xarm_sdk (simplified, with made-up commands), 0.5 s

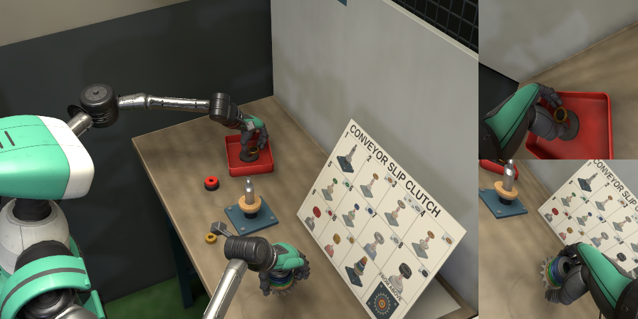R 544 -248 72, 0 0 -100, 94 34 0, 69, tips 14 5 124, 21 90 125, 3 90 126, -13 83 121, -28 86 109. L 716 263 22, -1 0 -100, -94 -34 1, 37, tips 14 -21 124, 24 -73 125, 6 -73 125, -10 -40 66, -21 -39 60. Base. Camera 179 -1015 1117, 28 72 -63, 91 -40 -6
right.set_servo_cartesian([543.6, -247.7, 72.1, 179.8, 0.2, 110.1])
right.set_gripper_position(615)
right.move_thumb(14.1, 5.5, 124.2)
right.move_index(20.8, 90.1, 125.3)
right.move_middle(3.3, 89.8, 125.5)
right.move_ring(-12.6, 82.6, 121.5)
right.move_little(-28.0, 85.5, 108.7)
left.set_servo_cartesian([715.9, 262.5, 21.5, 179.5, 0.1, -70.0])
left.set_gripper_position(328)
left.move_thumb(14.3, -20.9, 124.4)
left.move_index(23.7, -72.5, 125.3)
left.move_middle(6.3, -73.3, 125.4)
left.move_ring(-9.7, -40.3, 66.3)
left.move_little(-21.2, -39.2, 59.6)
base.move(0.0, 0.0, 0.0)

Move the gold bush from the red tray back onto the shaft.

right.set_servo_cartesian([543.1, -247.6, 74.1, 179.8, 0.2, 110.1])
right.set_gripper_position(485)
right.move_thumb(15.5, 42.6, 118.3)
right.move_index(20.0, 66.8, 123.5)
right.move_middle(4.6, 77.3, 124.0)
right.move_ring(-12.2, 80.6, 121.3)
left.set_servo_cartesian([715.4, 262.6, 22.1, 179.6, 0.0, -70.0])
left.set_gripper_position(241)
left.move_thumb(14.8, -26.0, 124.4)
left.move_index(23.7, -67.5, 125.3)
left.move_middle(6.3, -68.3, 125.4)
left.move_ring(-9.7, -40.3, 66.8)
left.move_little(-20.5, -39.3, 59.4)
base.move(-0.1, -0.2, 0.0)
